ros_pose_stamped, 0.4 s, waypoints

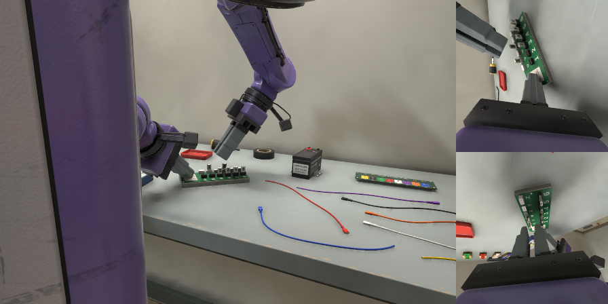R 547 -376 63, 4 57 -82, -100 6 0, 15. L 536 -289 26, 49 -59 -64, -41 50 -77, 0. Camera -106 -162 236, 92 -32 -25, -33 -95 1
right_pose: {position: {x: 0.5475, y: -0.3763, z: 0.0626}, orientation: {x: -0.653, y: 0.695, z: 0.206, w: 0.220}}
right_gripper: {position: 0.0146}
left_pose: {position: {x: 0.5360, y: -0.2885, z: 0.0264}, orientation: {x: -0.306, y: 0.853, z: -0.398, w: 0.145}}
left_gripper: {position: 0.0000}

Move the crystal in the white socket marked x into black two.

right_pose: {position: {x: 0.5565, y: -0.3838, z: 0.0397}, orientation: {x: -0.649, y: 0.698, z: 0.207, w: 0.221}}
left_pose: {position: {x: 0.5363, y: -0.2887, z: 0.0076}, orientation: {x: -0.310, y: 0.859, z: -0.383, w: 0.135}}
